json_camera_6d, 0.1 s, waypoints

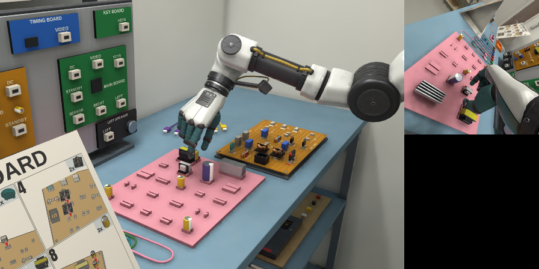R -9 34 976, -18 86 47, -54 32 -78, 24, tips 15 20 124, 15 74 126, 6 43 74, -10 41 66, -21 40 59. Base. Camera 489, 3 -92 -40
{"arm": {"position": [-0.009, 0.034, 0.976], "rotation": [0.821, 0.396, -0.412, -0.543, 0.316, -0.778], "gripper": 0.024, "thumb": [0.015, 0.020, 0.124], "index": [0.015, 0.074, 0.126], "middle": [0.006, 0.043, 0.074], "ring": [-0.010, 0.041, 0.066], "little": [-0.021, 0.040, 0.059]}, "base": [0.000, 0.000, 0.000]}

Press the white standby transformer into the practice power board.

{"arm": {"position": [-0.040, 0.052, 0.976], "rotation": [0.815, 0.421, -0.397, -0.542, 0.316, -0.778], "gripper": 0.024, "thumb": [0.014, 0.020, 0.124], "index": [0.015, 0.073, 0.125], "middle": [0.006, 0.043, 0.074], "ring": [-0.010, 0.041, 0.066], "little": [-0.021, 0.040, 0.060]}, "base": [0.000, 0.000, 0.000]}
